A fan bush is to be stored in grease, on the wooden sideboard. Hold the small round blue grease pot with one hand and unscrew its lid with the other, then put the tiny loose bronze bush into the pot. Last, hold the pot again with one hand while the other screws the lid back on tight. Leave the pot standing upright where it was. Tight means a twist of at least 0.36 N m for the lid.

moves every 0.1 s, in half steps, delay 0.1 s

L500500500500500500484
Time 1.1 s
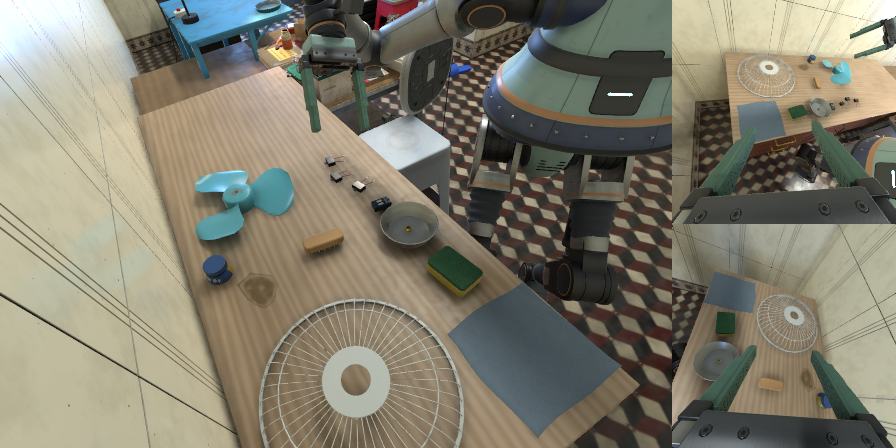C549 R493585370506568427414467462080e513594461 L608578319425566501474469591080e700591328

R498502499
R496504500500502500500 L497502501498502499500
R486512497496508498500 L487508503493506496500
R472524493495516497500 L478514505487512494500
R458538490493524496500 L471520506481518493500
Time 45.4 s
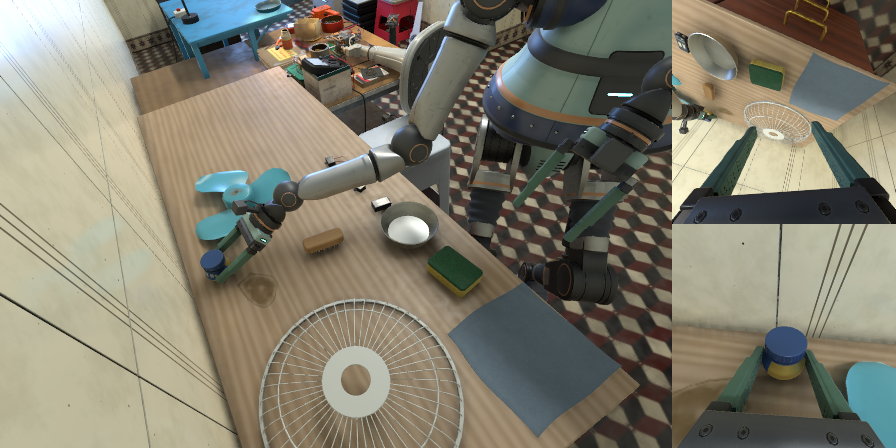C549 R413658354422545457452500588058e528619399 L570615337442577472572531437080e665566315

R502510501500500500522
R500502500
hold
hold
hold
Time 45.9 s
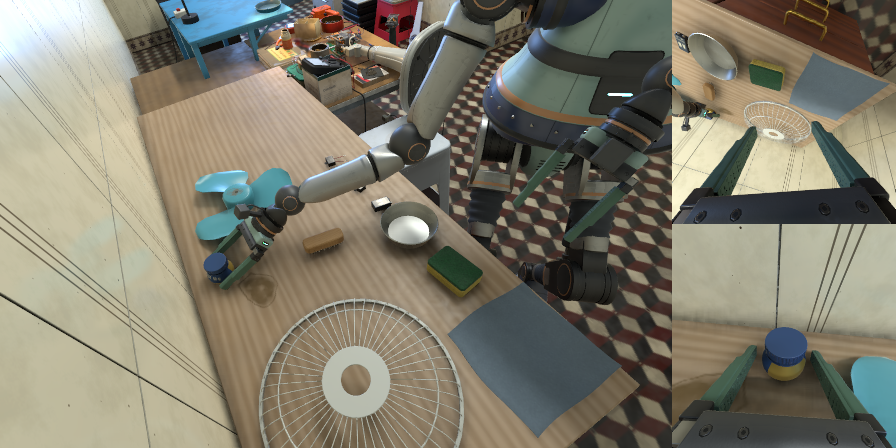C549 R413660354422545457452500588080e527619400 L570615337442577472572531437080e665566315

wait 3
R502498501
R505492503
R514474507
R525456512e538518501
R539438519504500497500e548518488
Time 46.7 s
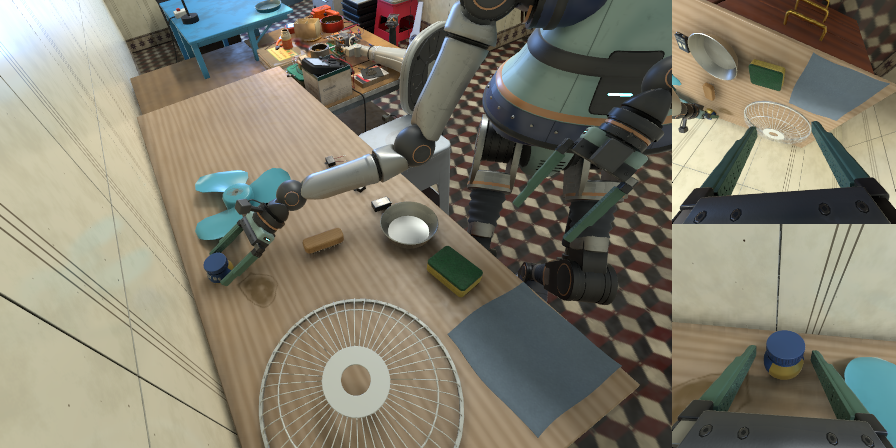C549 R415656355422545457452500588080e530620399 L570615337442577472572531437080e665566315

R549426526505500494500e555512474
R555424529504500491500e548508475
R555430529505500489500
R544444524504500491500
R530462517503500495500e513498482
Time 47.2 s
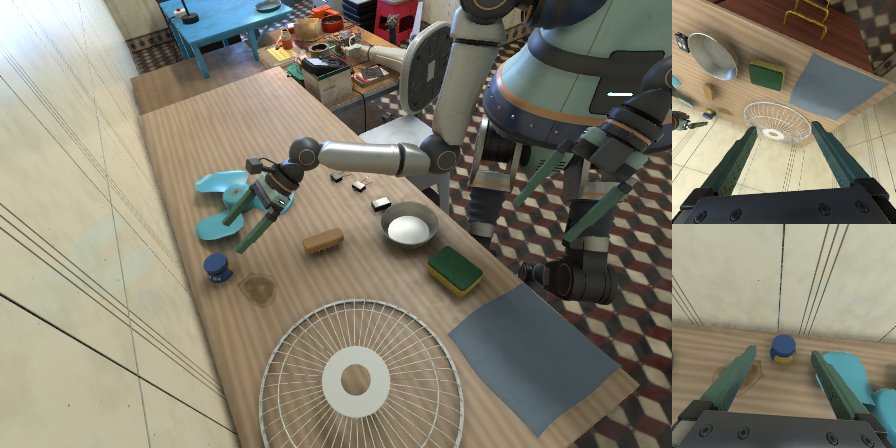C549 R429637363425552459452500588080e542623395 L570615337442577472572531437080e665566315

R514482507502500496500e509494478
Re503492481
R500498500
hold
hold
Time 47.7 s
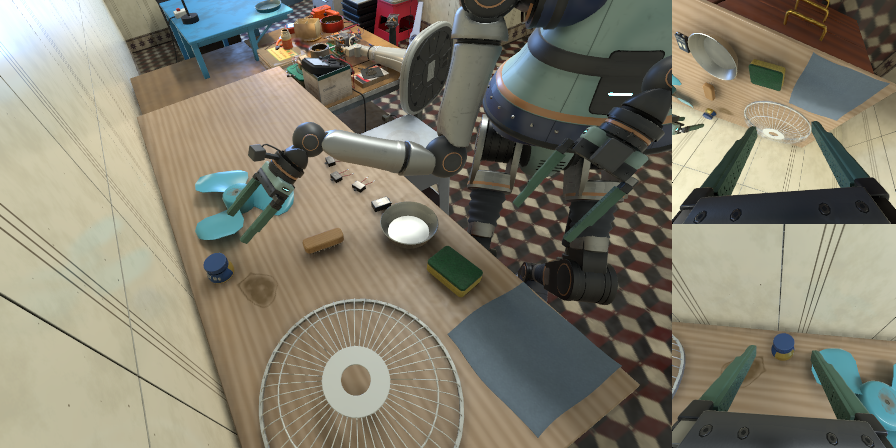C549 R432634365426554460452500588080e544622391 L570615337442577472572531437080e665566315

hold
hold
hold
hold
hold
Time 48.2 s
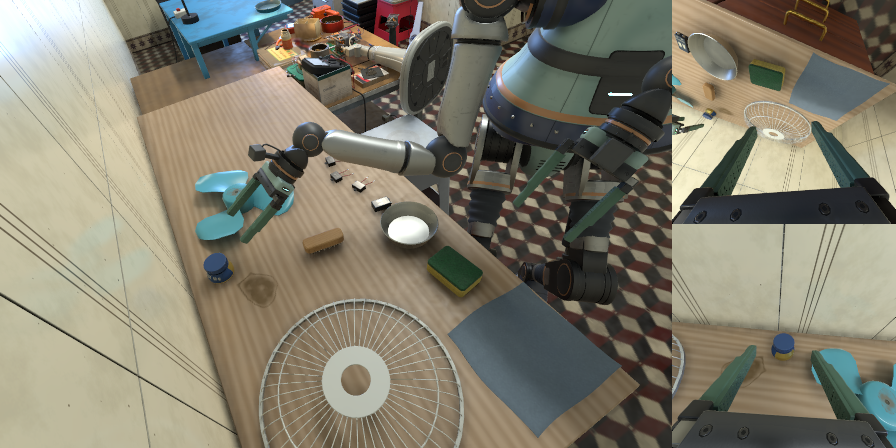C549 R432634365426554460452500588080e544622391 L570615337442577472572531437080e665566315

hold
hold
hold
hold
hold
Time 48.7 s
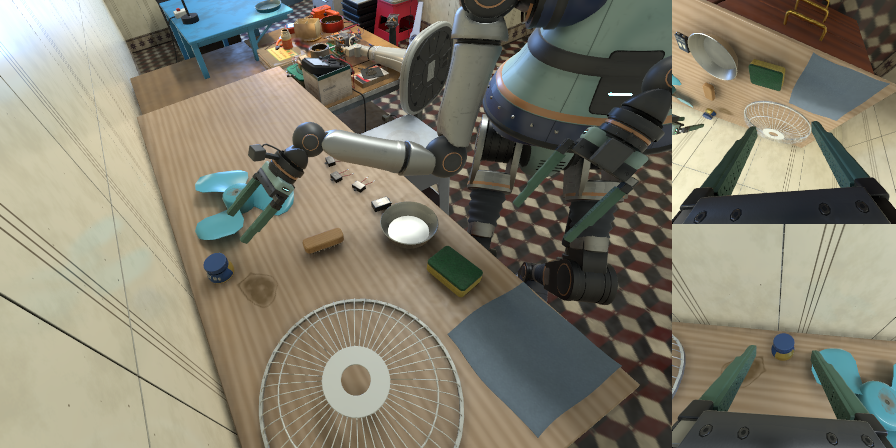C549 R432634365426554460452500588080e544622391 L570615337442577472572531437080e665566315

done
